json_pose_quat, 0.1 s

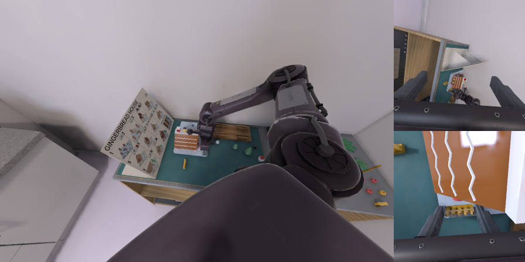R 392 -325 38, 0 0 -100, 70 -71 0, 55. L 262 439 365, 66 -56 -50, 45 -23 86, 110. Base. Head -38 52. Camera 112 -46 715, 48 -38 -79, -61 -79 0
{"right": {"position": [0.392, -0.325, 0.038], "rotation": [0.001, 0.925, 0.379, 0.000], "gripper": 0.055}, "left": {"position": [0.262, 0.439, 0.365], "rotation": [0.465, 0.763, 0.409, 0.184], "gripper": 0.110}, "base": [0.000, 0.000, 0.000], "head": [-0.662, 0.907]}

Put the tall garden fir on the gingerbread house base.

{"right": {"position": [0.392, -0.326, 0.045], "rotation": [0.002, 0.925, 0.379, 0.001], "gripper": 0.062}}
